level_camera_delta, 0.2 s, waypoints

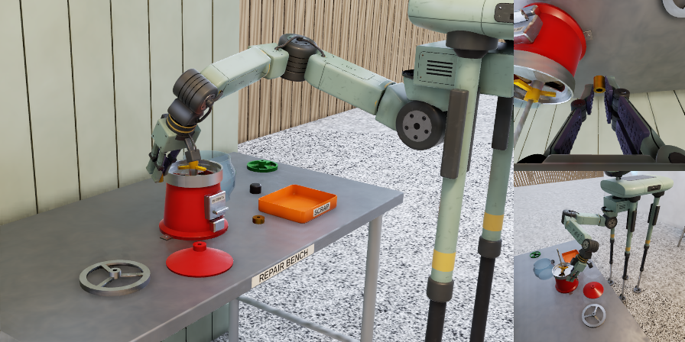R -210 461 1463, -37 82 44, -76 0 -65, 16. Base. Camera 645, 1 30 95, 100 -2 0

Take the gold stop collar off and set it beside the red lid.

R492555481500517500484 B500500500
